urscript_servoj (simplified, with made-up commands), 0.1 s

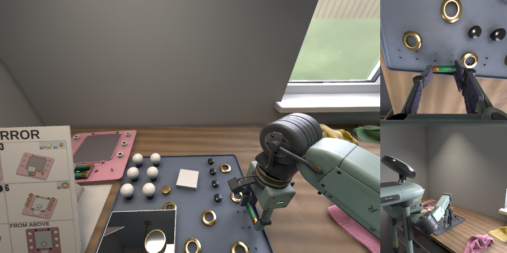R joints 112 105 -61 138 -58 97 -64, 444 -166 40, 0 0 -100, 99 12 0, 49. Torso joints 496. Base. Camera 245 -1 443, 82 0 -57, 0 -100 0
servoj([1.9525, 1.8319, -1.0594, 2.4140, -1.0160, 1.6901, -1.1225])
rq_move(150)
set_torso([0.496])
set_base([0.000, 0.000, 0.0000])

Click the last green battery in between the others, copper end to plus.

servoj([1.9624, 1.9238, -1.0177, 2.4102, -0.9303, 1.6415, -0.7938])
rq_move(171)
set_base([0.000, 0.000, -0.0001])
